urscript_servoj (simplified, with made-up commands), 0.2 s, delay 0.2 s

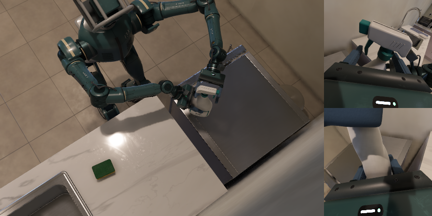R joints 108 2 -104 78 -128 36 -111, 608 169 1034, 71 56 -42, 61 -79 0, 56. L joints 125 52 -116 88 -26 27 -44, 616 165 1148, 61 -74 -27, -77 -64 3, 85. Torso joints 295. Camera 928 -368 2502, -27 24 -93, 58 82 4
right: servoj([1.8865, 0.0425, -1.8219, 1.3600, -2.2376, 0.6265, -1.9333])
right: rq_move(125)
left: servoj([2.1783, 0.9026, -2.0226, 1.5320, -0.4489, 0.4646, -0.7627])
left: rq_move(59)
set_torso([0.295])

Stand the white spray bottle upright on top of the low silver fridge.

right: servoj([1.8888, 0.0461, -1.8190, 1.3666, -2.2435, 0.6291, -1.9282])
right: rq_move(144)
left: servoj([2.2672, 1.0360, -2.0487, 1.6085, -0.5006, 0.5319, -0.7407])
